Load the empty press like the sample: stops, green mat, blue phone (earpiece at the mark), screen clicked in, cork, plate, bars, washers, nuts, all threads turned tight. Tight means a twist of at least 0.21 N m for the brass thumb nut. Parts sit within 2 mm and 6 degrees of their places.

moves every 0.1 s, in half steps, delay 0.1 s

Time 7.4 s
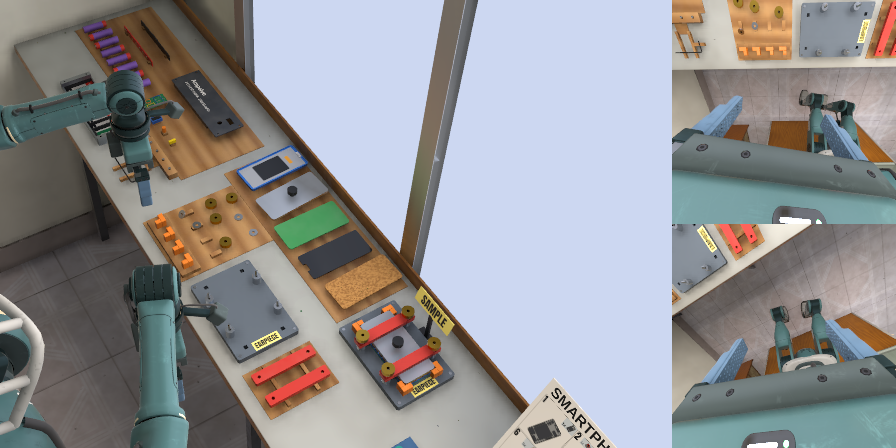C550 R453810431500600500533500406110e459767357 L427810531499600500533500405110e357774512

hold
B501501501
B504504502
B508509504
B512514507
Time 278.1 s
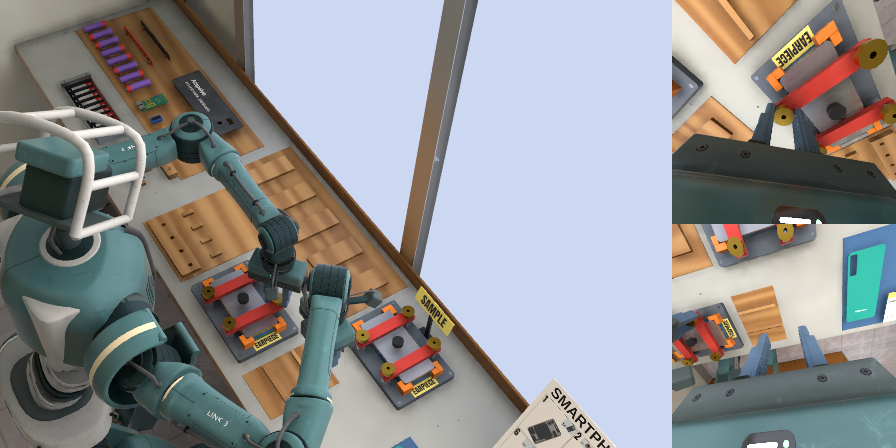C550 R515847461500600500555500416040e501806389 L492878511499600500409500542025e447818571

L499500502501616498500e499500502
L499500502500616500500
L499500502500616500500
L501500503500616500500e501500498
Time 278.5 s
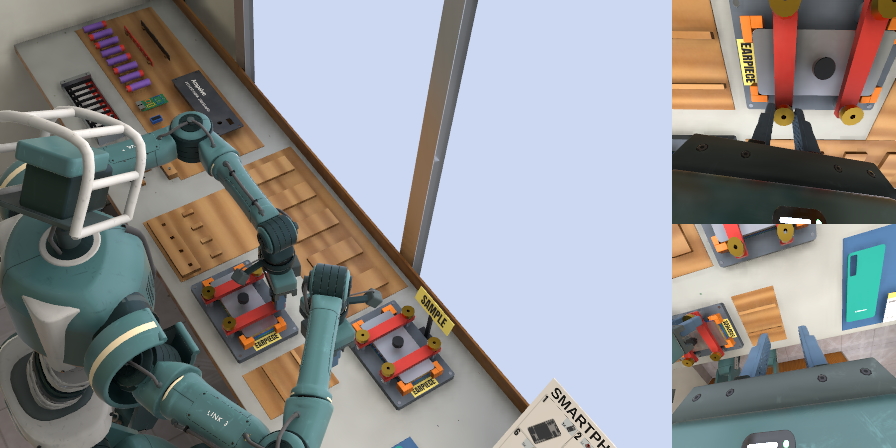C550 R515847461500600500555500416040e501806389 L492878512500600500476500597025e447819571

L501500503500616500500
L502500501500608500509
L500500500500570500500
L498500499500520500500
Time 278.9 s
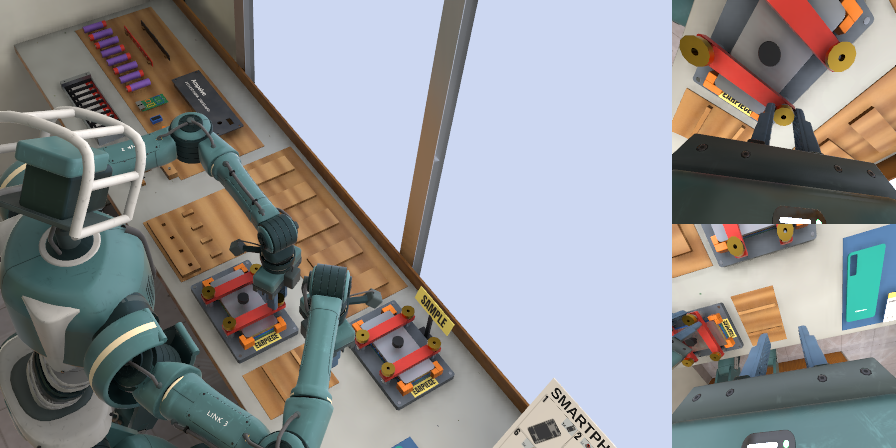C550 R515847461500600500555500416040e501806389 L492878512499600500558500582031e446820571

L498500499500456500500e501494498
L500500500500408500500
L501500498500388500500
L501500498500384500500e501498498
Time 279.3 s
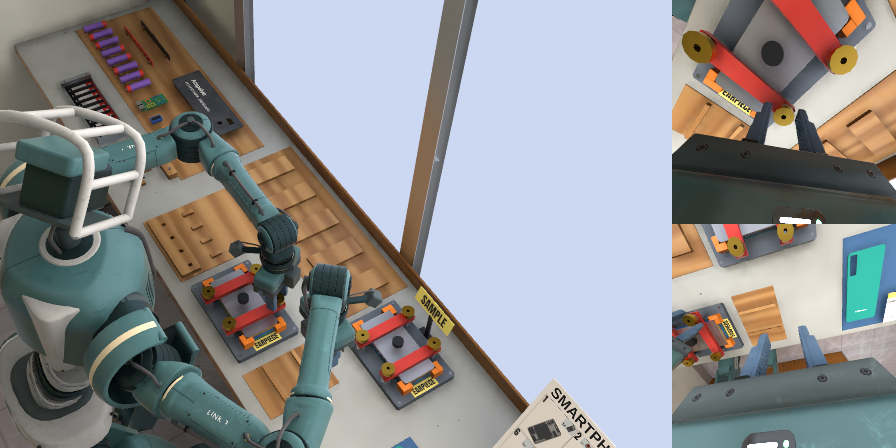C550 R515847461500600500555500416040e501806389 L492878512499600500537500593034e446819571

L501500498500384500500
Re498500499 L500500500500384500500e500494500
L498500499500384500500
L500500500500384500500
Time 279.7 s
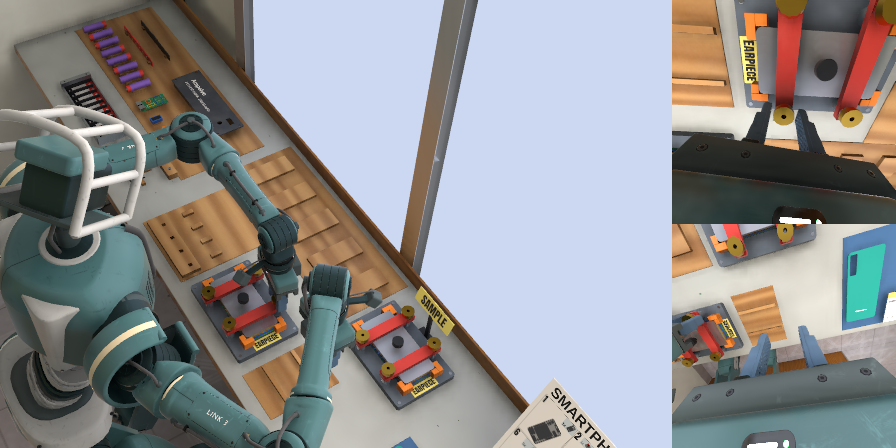C550 R515848461500600500555500416040e500806389 L492878512499600500451500587034e447819571

L502500501500384500500e501496498
L502500501500384500500
L501498498500384500500
L501500498500384500500e502498497
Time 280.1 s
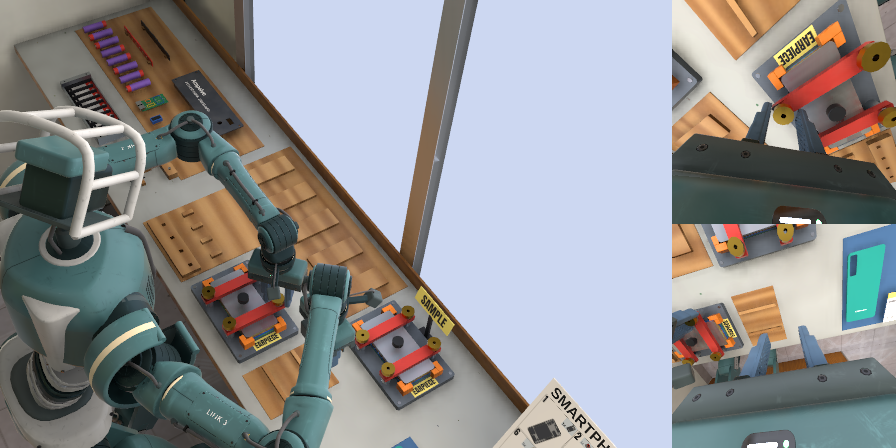C550 R515847461500600500555500416040e500806389 L492878512500600500401500517034e447818571

Re502506501 L500500500500384500500
L500500500500384500500
L502500501500384500500e501496498
L502500501500384500500
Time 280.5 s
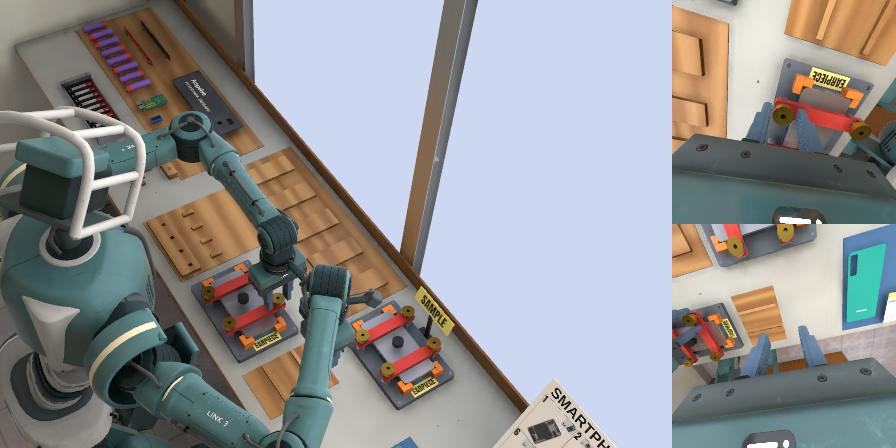C550 R515848461500600500555500416040e501806389 L492878512500600500425500434034e447818571

L499500502500384500500e501496498
L499500502500384500500
L500500500500384500500e500496500
L500500500498384499500
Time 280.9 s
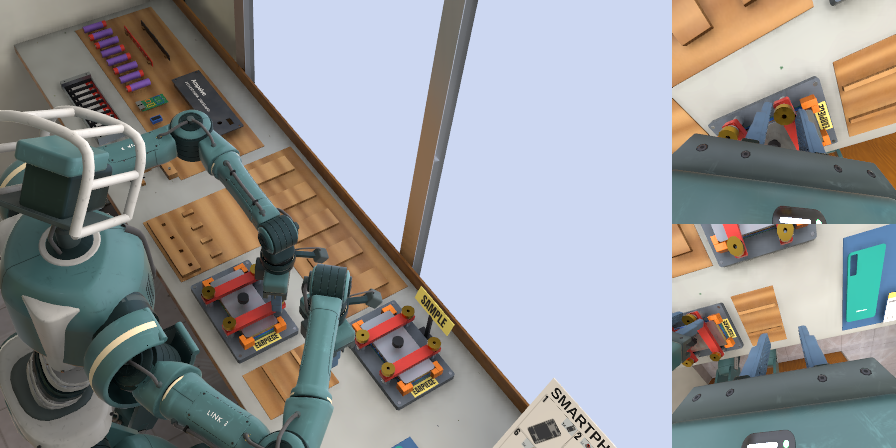C550 R515848461500600500554500416040e501806389 L492878512500600501503501400034e447817571

L500502500498384499500e500496500
L499500502499384502500
L499498502499384502500e501494498
L500500500500384500500
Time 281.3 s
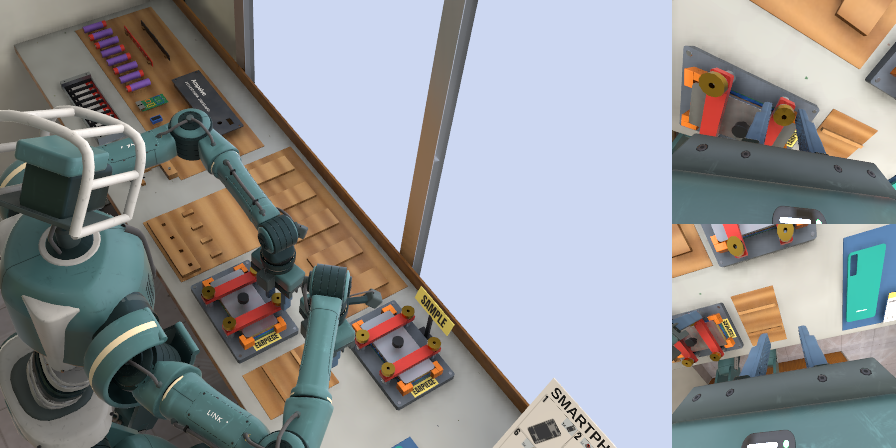C550 R515848461500600500555500416040e501806389 L492878512499600500579500439034e447817571

L500500500500384500500
L498500499500392500489e501494498
L499500502500432500500
L500500500500474500500
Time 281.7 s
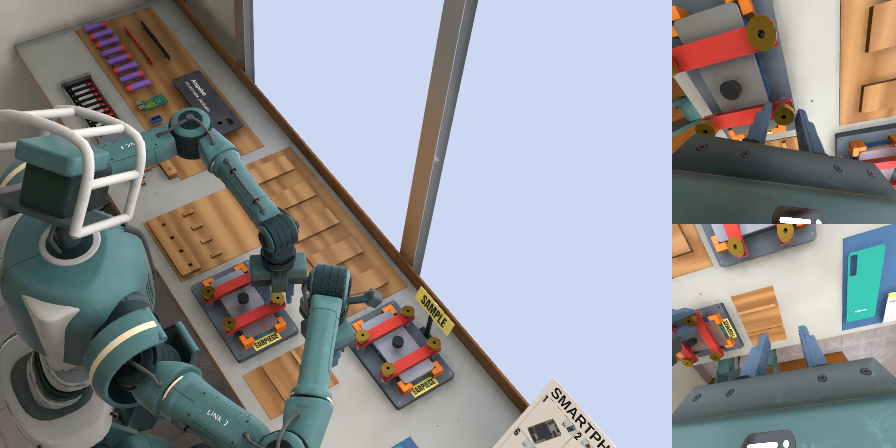C550 R515847461500600500555500416040e501806389 L492878512499600500598501521029e447816571

hold
L500500500500498500500
L500500500500500500497
hold
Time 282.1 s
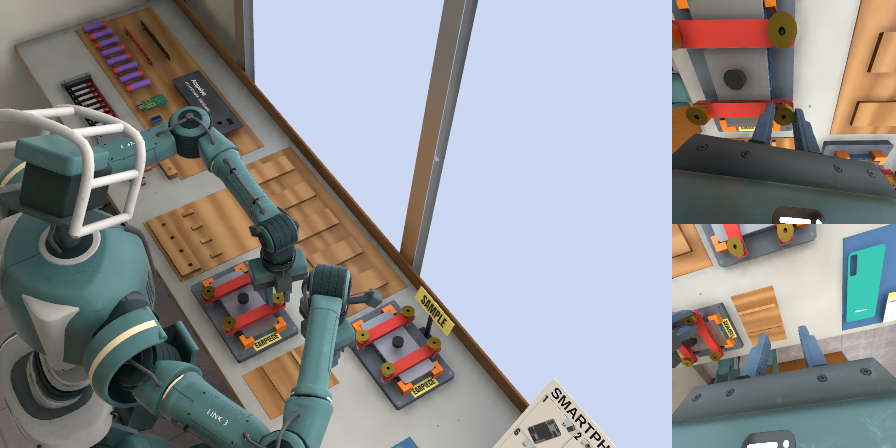C550 R515847461500600500555500416040e501806389 L492878512499600500595501533026e447815571

L500500500500508500500
L500500500500550500500
L500500500500594500500
L500500500500612500500e501502498
